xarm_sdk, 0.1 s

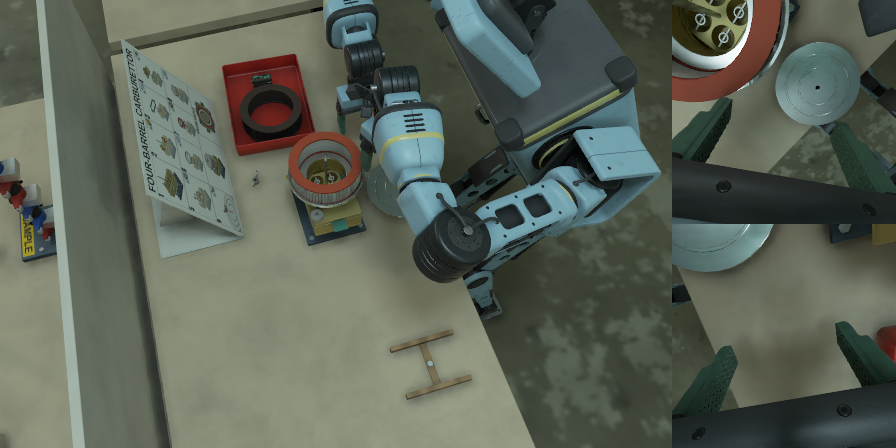R 355 -158 81, -1 5 -100, 100 0 -1, 90. L 371 20 214, 3 -5 -100, -90 -43 -1, 90. Base. Camera 664 686 1236, -13 -46 -88, -96 28 -1
right.set_servo_cartesian([355.5, -158.4, 80.7, -179.6, -3.0, 90.2])
right.set_gripper_position(696)
left.set_servo_cartesian([371.1, 20.3, 214.2, -179.6, -3.3, -64.6])
left.set_gripper_position(698)
base.move(0.0, 0.0, 0.0)

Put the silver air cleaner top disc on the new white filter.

right.set_servo_cartesian([328.6, -124.6, 59.7, -179.7, -4.1, 90.2])
left.set_servo_cartesian([347.8, 41.9, 173.2, -180.1, -3.8, -73.5])
base.move(0.0, 0.2, 0.0)
